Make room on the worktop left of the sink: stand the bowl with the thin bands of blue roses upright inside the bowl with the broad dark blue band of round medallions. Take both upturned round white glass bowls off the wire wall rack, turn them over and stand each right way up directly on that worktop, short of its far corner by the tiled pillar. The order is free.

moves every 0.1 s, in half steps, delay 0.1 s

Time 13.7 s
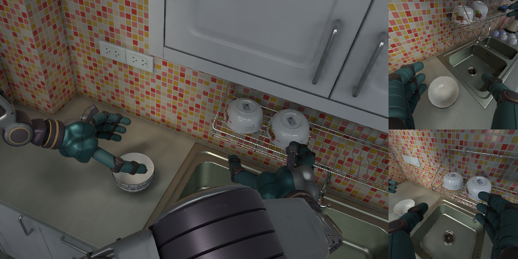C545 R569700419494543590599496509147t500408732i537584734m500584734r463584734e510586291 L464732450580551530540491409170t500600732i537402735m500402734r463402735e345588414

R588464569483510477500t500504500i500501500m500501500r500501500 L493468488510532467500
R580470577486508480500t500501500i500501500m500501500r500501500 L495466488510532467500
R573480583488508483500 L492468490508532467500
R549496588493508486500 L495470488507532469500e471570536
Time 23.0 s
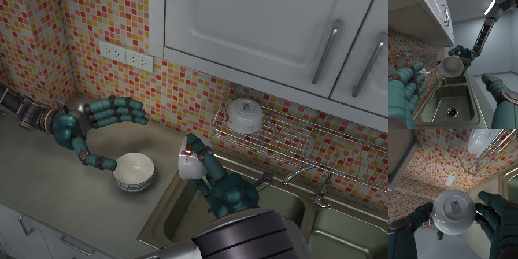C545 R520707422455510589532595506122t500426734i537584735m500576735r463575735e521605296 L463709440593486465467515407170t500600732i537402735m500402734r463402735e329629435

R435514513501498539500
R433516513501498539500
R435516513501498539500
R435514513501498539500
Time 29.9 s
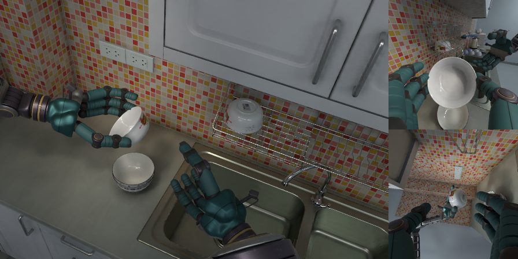C545 R513712417446496584511599512134t500418732i537580735m500580735r463580735e528621297 L460717463597523501502498400132t500575737i537402735m500416737r463425737e326604426

R548476495505498462500 L483526570494472532500
R548474495505498462500 L483526570494470532500
R549472493505496462500 L483524570494470532500
R549472493505496460500 L484526568493470531500
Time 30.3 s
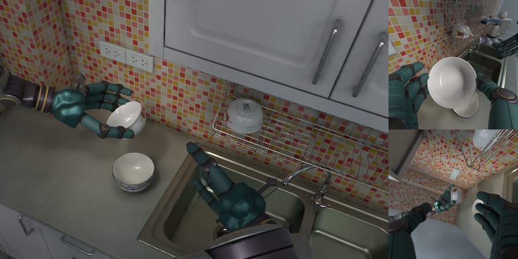C545 R523708416445507583537592516134t500417732i537580735m500580735r463580735e525613296 L457724478589543517521495402132t500575737i537402735m500416737r463425738e329597421

R548474495505498460500 L485526570494472532500
R547474495505498462500 L487524573494470532500
R547474493505498462500 L485526572494470532500
R549474493505498462500 L487526571495470530500
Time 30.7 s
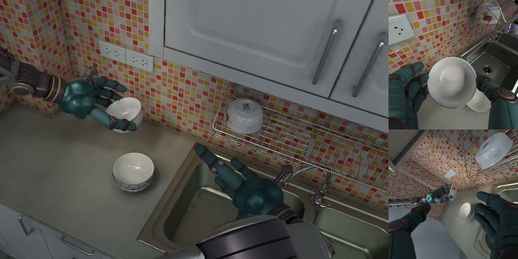C545 R534704415446519582559578521135t500417732i537580735m500580735r463580735e522606295 L454731493573561530540496409132t500575737i537402735m500416737r463425738e335593418

R547476495505498460500 L487532573495472530500
R546474497505498460500 L487544573495472530500
R544476498503498462500 L483564570495474528500
R547474503503498462500 L491584555497478522500
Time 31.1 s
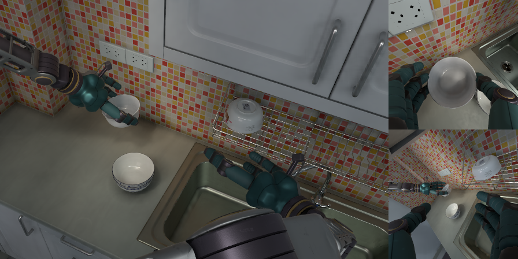C545 R544701414451530582578557525135t500417732i537580735m500580735r463580735e519600294 L451740507552576538557502418132t500575737i537402735m500416737r463425738e338598422

R547478509505498462500 L495598536499486512500
R546480515505498460500 L500602518503494505500
R544480523505498460500 L494594507
R540480532504498460500 L498578501
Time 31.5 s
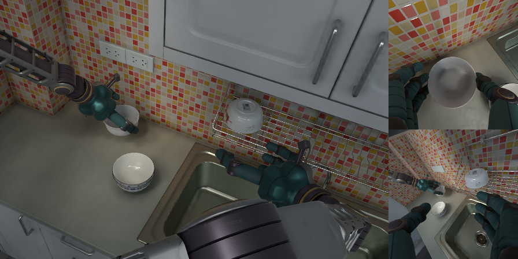C545 R554698417459539582590533529135t500417732i537580735m500580735r463580735e517596293 L450761514543581540563504423132t500575737i537402735m500416737r463425738e350611426

R538486546503498462500 L498556501504498501500e616526472
R538490563505500462500 L500540500e594524475
R536496581505500462500 L500520500e564516482
R530500596505500462500 L500504500e530512493
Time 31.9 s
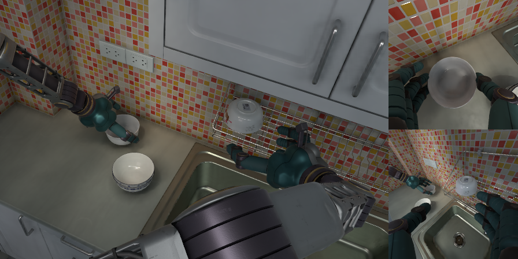C545 R563696427468546583594508532135t500417732i537580735m500580735r463580735e515595297 L449773514544580540563504423132t500575737i537402735m500416737r463425738e367616423

R521502608504500466500 Le515508497
R511506610503502472500 Le504508501
R497510600502504482500 Le501510504
R485512587502506490500 Le494510507
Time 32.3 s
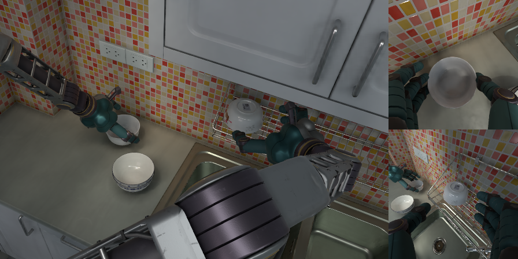C545 R569698448476550583593487535135t500417732i537580735m500580735r463580735e516600308 L450773515543581541564506423132t500575737i537402735m500416737r463425738e372616421

R481512570 L497496495
R483506555
R486502532
hold
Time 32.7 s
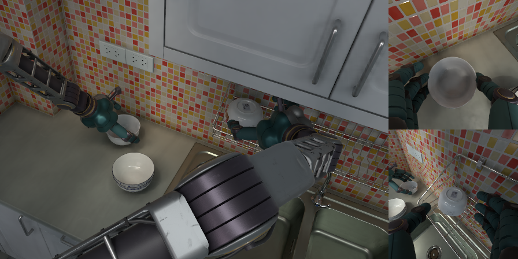C545 R566701462478550584593485533135t500417732i537580735m500580735r463580735e516605317 L450773515542581541564506423132t500575737i537402735m500416737r463425738e372616421

hold
hold
hold
hold
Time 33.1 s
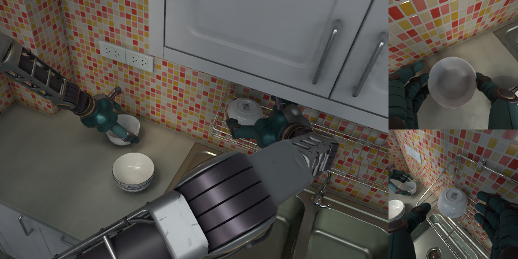C545 R566701463479550584593484532135t500417732i537580735m500580735r463580735e515605317 L450773515542581541564506423132t500575737i537402735m500416737r463425738e372616421

hold
L498498491
hold
R499496496 L498498491
hold
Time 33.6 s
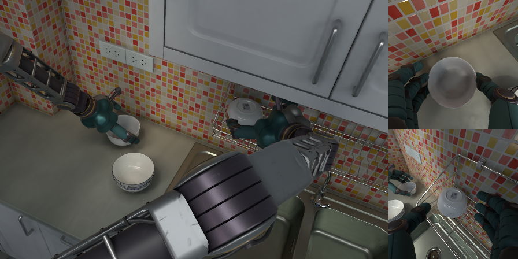C545 R566701462479550584593485532135t500417732i537580735m500580735r463580735e516605317 L450773514543581541564506423132t500575737i537402735m500416737r463425738e373616420

hold
R496494499
L497498495
L497502495
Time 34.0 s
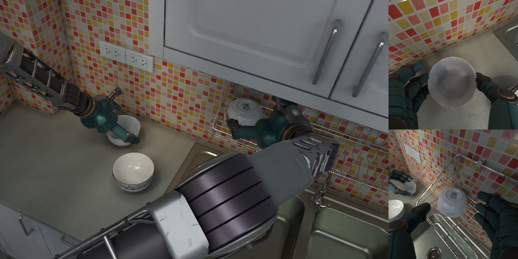C545 R566701462479550584593485532135t500417732i537580735m500580735r463580735e516605317 L450774514542581541564506423132t500575737i537402735m500416737r463425738e373616420

L497506495
L497510497
L497510497
L497508495
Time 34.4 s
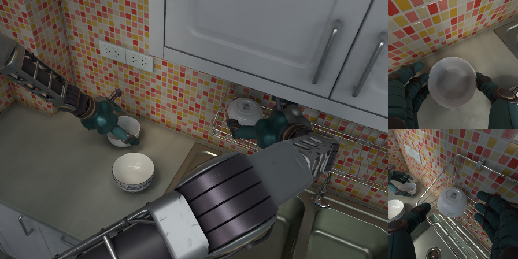C545 R566701462479550584593485532135t500417732i537580735m500580735r463580735e516605317 L450776514542581541564506423132t500575737i537402735m500416737r463425737e374617420

L495496495
hold
L497496497
hold
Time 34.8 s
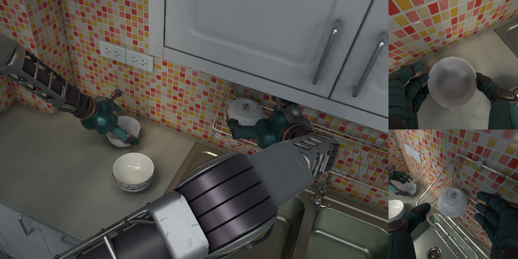C545 R566701462479550584593485532135t500417732i537580735m500580735r463580735e516605317 L450776514542581541564506423131t500575737i537402735m500416737r463425738e375617420

hold
hold
L497496495t500508500m500492499r500489499
Lt500510500m500489499
Lt500512499m500488498r500488499
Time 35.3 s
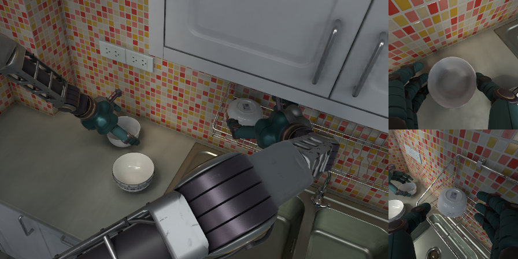C545 R566701462479550584593485532135t500417732i537580735m500580735r463580735e516605317 L450775514542581541564506423137t500577737i537402735m500413737r463421737e375617420

L497498495t500512498m500493499r500492499
Lt500510499m500497500r500493500
Lt500506498r500494499
Lt500503498m500501500
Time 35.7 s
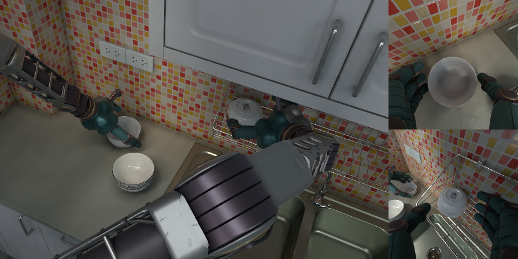C545 R566701462479550584593485532135t500417732i537580735m500580735r463580735e516605317 L450775514542581541564506423160t500591736i537402735m500403736r463410737e375617420

Lt500501497m500501499r500498498
Lt500501498
hold
Lt500502499
hold
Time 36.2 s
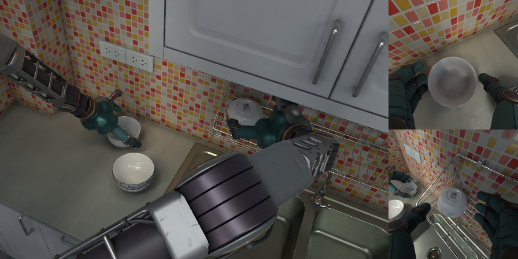C545 R566701462479550584593485532135t500417732i537580735m500580735r463580735e516605317 L450775514542581541564506423161t500593733i537402735m500404735r463407735e375617420

hold
hold
hold
L495496497
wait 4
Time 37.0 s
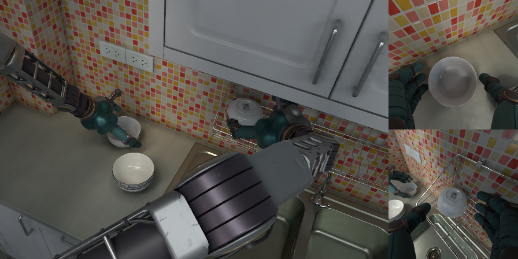C545 R566701462479550584593485532135t500417732i537580735m500580735r463580735e516605317 L450775514542581541564506423162t500594732i537402735m500404735r463407735e374617420

R493504513
R489516528500498500500
R483528545
R484534552500498500500
R482532551
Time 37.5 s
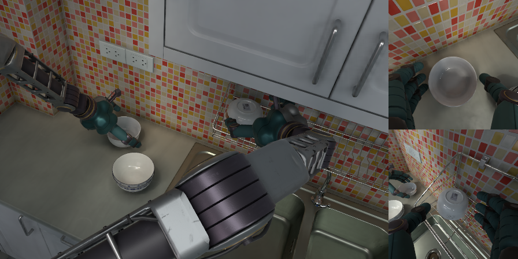C545 R565705467478550584593485534135t500417732i537580735m500580735r463580735e516609321 L450775514542581541564506423162t500594732i537402735m500404735r463407735e375617420

R486528542
R486520532
R491512522 L497496495
R493504513
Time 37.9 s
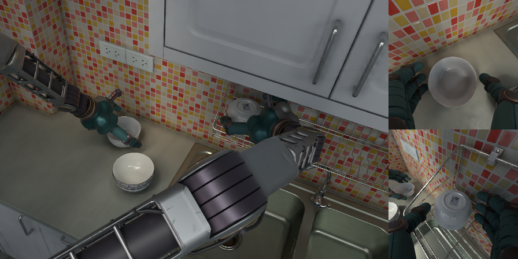C545 R563712476477550583593486535135t500417732i537580735m500580735r463580735e516617328 L450775514542581541564506423162t500594732i537402735m500404735r463407735e375617420

hold
hold
hold
hold
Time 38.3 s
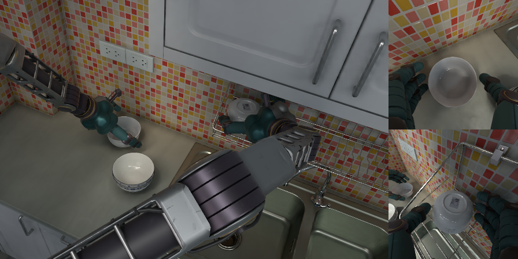C545 R562713478477550584593485534135t500417732i537580735m500580735r463580735e516618329 L450775514542581541564506423162t500594732i537402735m500404735r463407735e375617420

hold
R496496499t500515500m500487500r500488500 L497498497
Rt500521500r500487500
Rt500521500m500487500r500487500
Rt500506500m500487500r500487500
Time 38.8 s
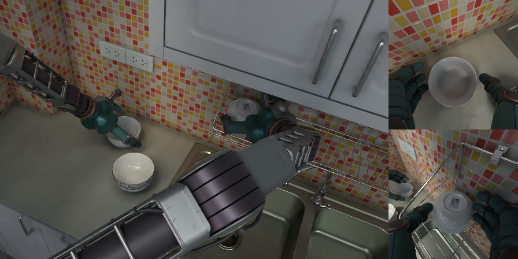C545 R562713478478550584593485534117t500427732i537580735m500572735r463572735e516618329 L450775514542581541564506423162t500594732i537402735m500404735r463407735e374617420

Rt500520500
R497496497t500521499
hold
Rt500522498 L497498495
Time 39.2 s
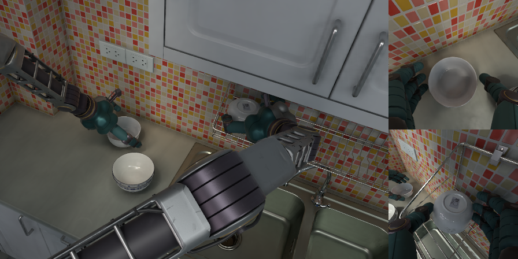C545 R562713478478550584593485534115t500428733i537580735m500571735r463570735e516618329 L450775514542581541564506423162t500594732i537402735m500404735r463407735e374617420

hold
hold
R502480490502500499500 L495476495t500504500i500503500m500501500r500498500
R507462479504500501500 L493454494
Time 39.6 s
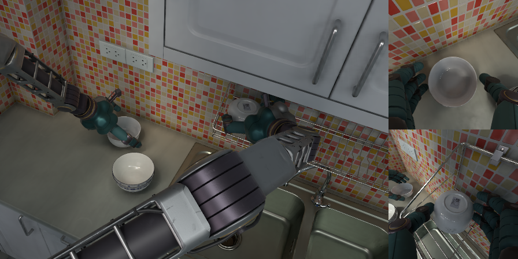C545 R562713478478550584593485534114t500429733i537580735m500572735r463571735e516618329 L450775514542581541564506423162t500594732i537402735m500404735r463407735e374617420

R509436461508500502500 L493430494i500502500
R507424444509500504500 L493426488
R490436422509500506500 L491424486
R474458403503500511500 L493428480499504496500
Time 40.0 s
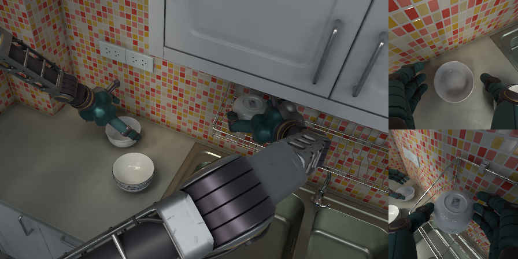C545 R564702470478545587594485532114t500430733i537580735m500572735r463571735e517611321 L449762514542580542564507423164t500597732i537404735m500405735r463405735e366609420

R460480392501500515500 L495434470500510492500
R454488390501498515500 L497442462501514486500
R450494389501498515500 L503454453502516484500e494466482
R450494389500498516500 L504466448504518482500e506474483
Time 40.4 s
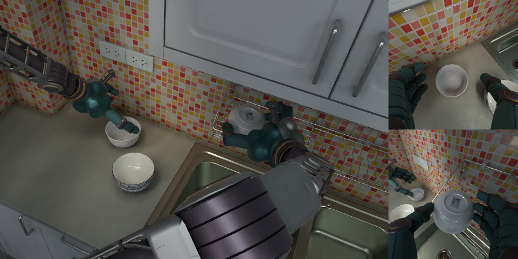C545 R557698449477542588595491529114t500430733i537580735m500572735r463571735e516599304 L449749509549577540560504420164t500597732i537404735m500405735r463405735e355600419

R448496393499498522500 L504474450504518482500e494486492
R443498404498498526500 L499476454504518482500e479494503
R441502428498498533500 L502472457502518482500e469500509
R443506453499500539500 L502472455502520482500e467502510
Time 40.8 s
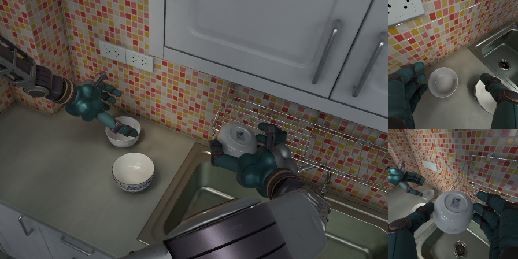C545 R547698428474539588596505526114t500430733i537580735m500572735r463571735e513590290 L451743500562570536550501413164t500597732i537404735m500405735r463405735e355594415

R446512475498502541500 L505474454502520482500
R449512488498502543500 L504474456504520482500
R450510494498502541500 L504472456503520480500
R451510499498504541500 L504472458503520480500
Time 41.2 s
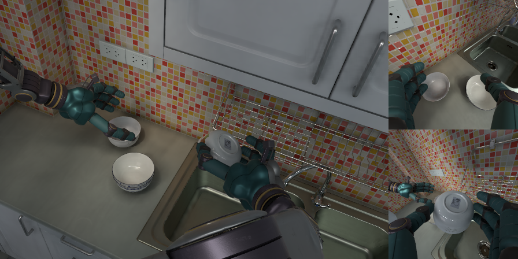C545 R537701423467532589592532522114t500430733i537580735m500572735r463572735e514591287 L452738491574561530538499407164t500597732i537404735m500405735r463405735e349593416

R452510501499506539500 L504474456502520482500
R452512503499506539500 L504472456502520482500
R454512501499506539500 L504472456502520482500
R454512501498506541500 L502474457503520480500
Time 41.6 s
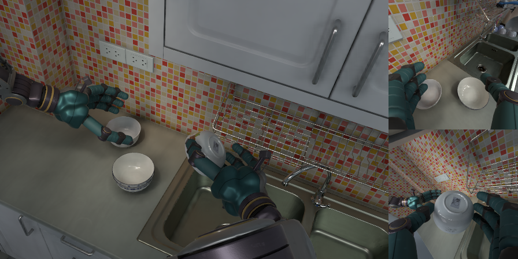C545 R527704424464523590580557518114t500430733i537580735m500573735r463572735e517596288 L454733482583551521526498403164t500597732i537404735m500405735r463405735e343594418

R454510501498506541500 L506472458503520480500
R454510501499508539500 L504474458503520480500
R454510501499508539500 L506472458503520480500
R452510501499506539500 L504474458505520481500
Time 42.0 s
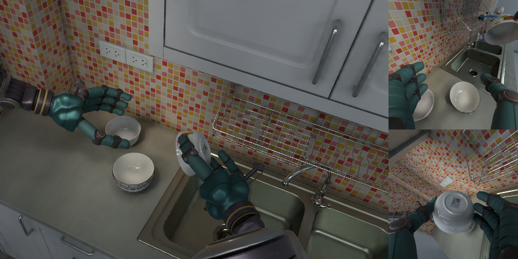C545 R519706425464515592562577512114t500430733i537580735m500573735r463572735e520601288 L456727474591540511513498401164t500597732i537404735m500405735r463405735e339596420

R452510503499506539500 L506472458505520481500
R452512503499506539500 L506472458502520482500
R452512501499506539500 L506472458502518482500
R452510501499506539500 L506472458503520480500
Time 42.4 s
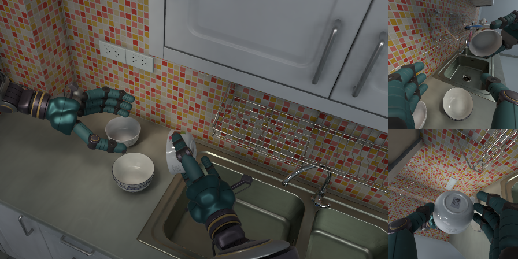C545 R510709426466506594539592509114t500430733i537580735m500573735r463572735e524608288 L458722465596529500500500400164t500597732i537404735m500405735r463405735e336600423

R452508501499508539500 L506474456505520481500
R450510502499508539500 L504476458504520482500
R452510503499506539500 L506472458502518482500
R452512501499506539500 L506472458503518480500e513534515
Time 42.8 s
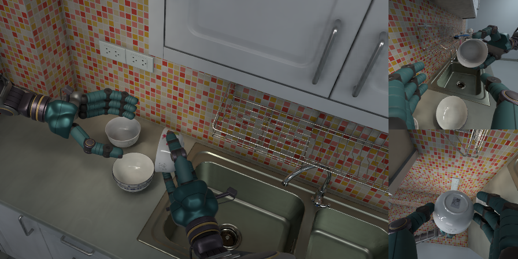C545 R501712426471498596512599506114t500431733i537580735m500573735r463572735e527615288 L459717457598518489488505401164t500597732i537404735m500405735r463405735e335604425

R452510501499506539500 L508474459503520480500e515536516
R452510501497506536500 L508474459505520481500
R454508501498506534500 L507472461504520482500
R459506500499504531500 L506474458502518482500
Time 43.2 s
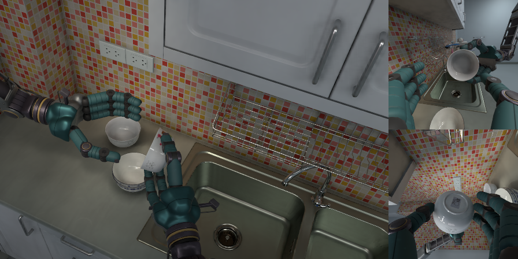C545 R493714427477492597485599505114t500431733i537580735m500573735r463572735e530624289 L462711448597506476476510403164t500597732i537404735m500405735r463405735e336609427

R467504500500504527500 L505474460502516482500
R473504502499502520500 L506478466502514484500
R484500500 L501486480502510490500
L498492491
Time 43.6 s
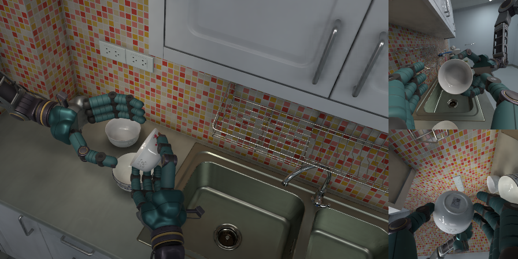C545 R488716428482489598468595505114t500431733i537580735m500573735r463572735e532631290 L463707441594497466467515407164t500597732i537404735m500405735r463405735e338614429

L497496497
hold
R496496499500500500500
hold
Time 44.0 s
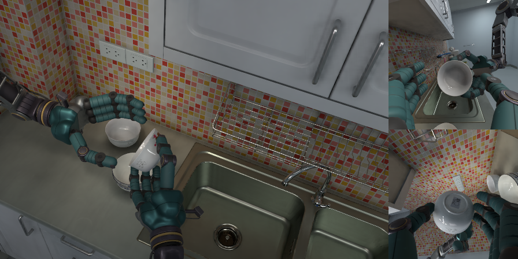C545 R487716427481489598468595505114t500431733i537580735m500573735r463572735e532632290 L463707440594497465466515407164t500597732i537404735m500405735r463405735e338615430

hold
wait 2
R494496499 L496494499
R494496501
hold
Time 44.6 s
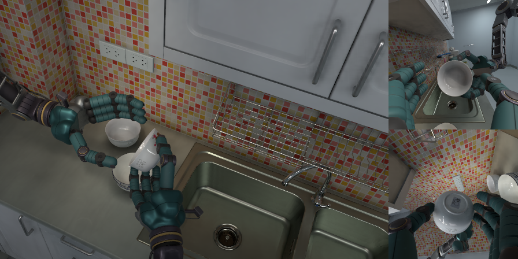C545 R487716427482489598468595505114t500431733i537580735m500573735r463572735e532632290 L463707440594496465466515407164t500597732i537404735m500405735r463405735e338615430

hold
L498496500
hold
L506502493
L521510482
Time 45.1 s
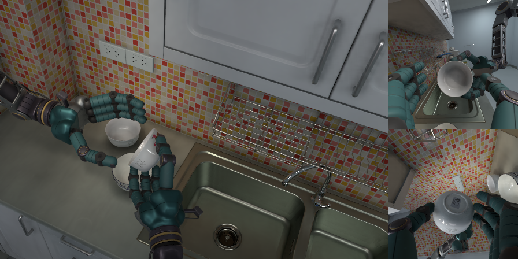C545 R487716428482489598468595505114t500431733i537580735m500573735r463572735e532632290 L463707440594497465466515407164t500597732i537404735m500405735r463405735e338615430

L538518472
L550520471
L551516475
L542512481500498500500
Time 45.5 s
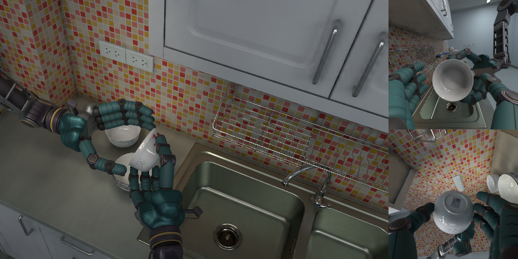C545 R487716428482489598468595505114t500431733i537580735m500573735r463572735e532632290 L472711436594496465466515407164t500597732i537404735m500405735r463405735e343618430

L525506490
hold
hold
hold
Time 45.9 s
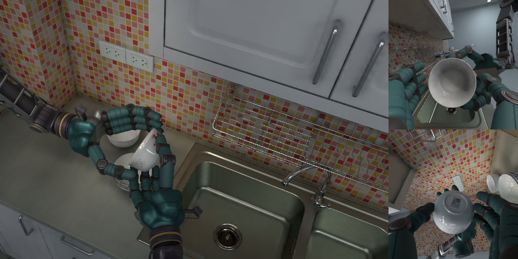C545 R487716428482489598468595505114t500431733i537580735m500573735r463572735e532632290 L477712434594496465466515407164t500597732i537404735m500405735r463405735e347621431

hold
Lt500493501m500509501r500509501
Lt500483503m500512502r500512502
Lt500483503m500512502r500512502
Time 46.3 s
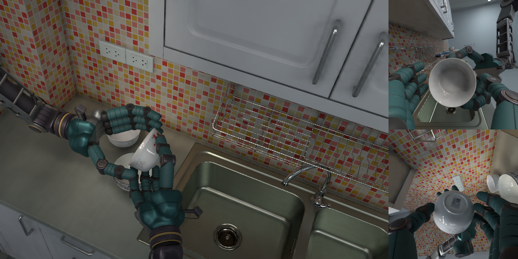C545 R487716428482489598468595505114t500431733i537580735m500573735r463572735e532632290 L477712434594496466467515407157t500594733i537404735m500409735r463409735e347620431

Lt500483502m500512501r500512501
Lt500483502m500512501r500512501
Lt500483501m500512501r500512501
R498494500 Lt500483500m500512500r500512500
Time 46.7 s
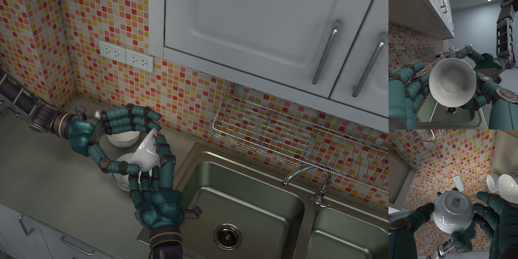C545 R487716428482489598468595505114t500431733i537580735m500573735r463572735e532632290 L477712434594496466467515407126t500575736i537404735m500421737r463425737e347620431

Lt500483500m500512500r500511500
Lt500483500r500511500
Lt500483500
Lt500482500
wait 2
Rt500481499m500511500r500513499
Rt500480498m500513499
